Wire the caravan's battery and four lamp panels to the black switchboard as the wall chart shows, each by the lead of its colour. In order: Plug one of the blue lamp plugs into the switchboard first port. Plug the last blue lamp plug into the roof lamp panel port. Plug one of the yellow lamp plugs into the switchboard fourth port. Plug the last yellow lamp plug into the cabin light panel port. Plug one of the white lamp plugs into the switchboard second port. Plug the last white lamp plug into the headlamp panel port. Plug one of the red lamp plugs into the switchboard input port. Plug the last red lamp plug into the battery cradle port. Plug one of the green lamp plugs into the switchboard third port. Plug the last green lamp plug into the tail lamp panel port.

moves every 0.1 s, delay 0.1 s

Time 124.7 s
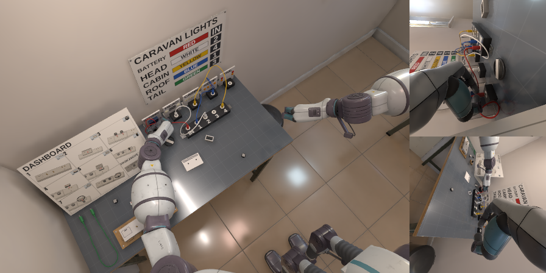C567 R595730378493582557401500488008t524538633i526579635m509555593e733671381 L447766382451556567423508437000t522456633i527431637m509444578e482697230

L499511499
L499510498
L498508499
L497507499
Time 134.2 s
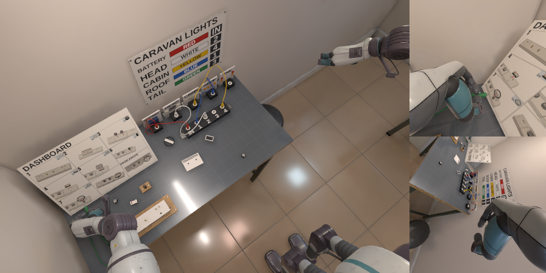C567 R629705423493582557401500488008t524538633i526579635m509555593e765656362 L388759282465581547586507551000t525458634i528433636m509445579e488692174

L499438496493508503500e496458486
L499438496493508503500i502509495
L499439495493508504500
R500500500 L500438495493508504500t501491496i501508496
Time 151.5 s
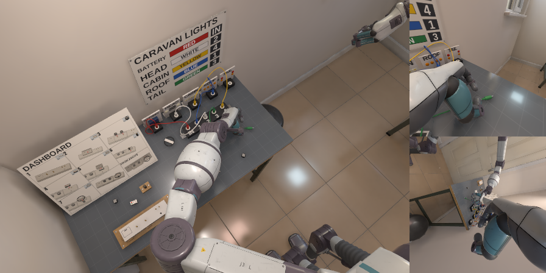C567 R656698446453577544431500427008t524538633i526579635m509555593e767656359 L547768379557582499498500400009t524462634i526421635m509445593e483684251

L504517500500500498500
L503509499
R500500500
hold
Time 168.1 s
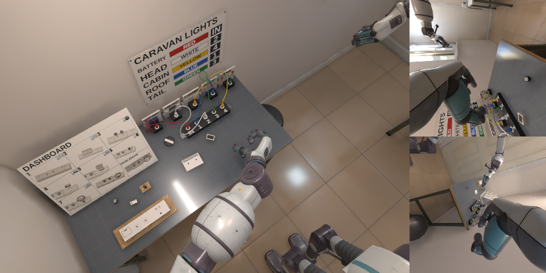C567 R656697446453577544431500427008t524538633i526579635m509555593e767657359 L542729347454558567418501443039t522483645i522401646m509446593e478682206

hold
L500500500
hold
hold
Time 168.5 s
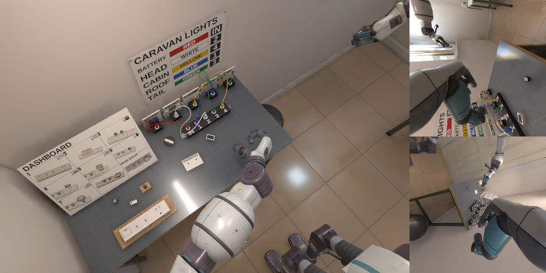C567 R656697446453577544431500427008t524538633i526579635m509555593e767656359 L542729347454558567418501443039t522483645i522401646m509446593e478682206

hold
hold
hold
hold
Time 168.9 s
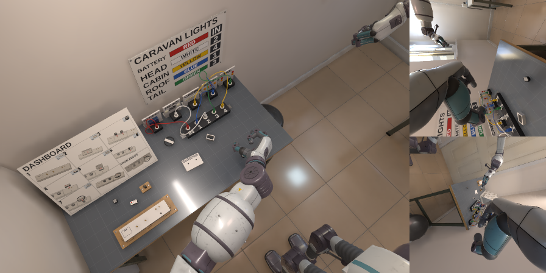C567 R656697446453577544431500427008t524538633i526579635m509555593e767656359 L542729347454558567418501443039t522483645i522401646m509446593e478682206

hold
hold
hold
hold
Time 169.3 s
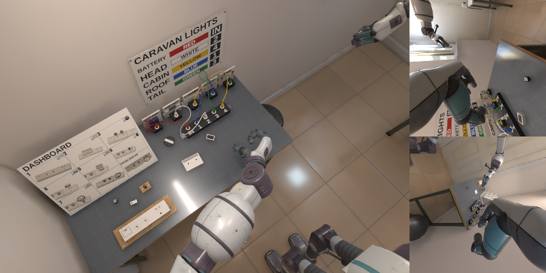C567 R656697446453577544431500427008t524538633i526579635m509555593e767656359 L542729347454558567418501443039t522483645i522401646m509446593e478682206

done
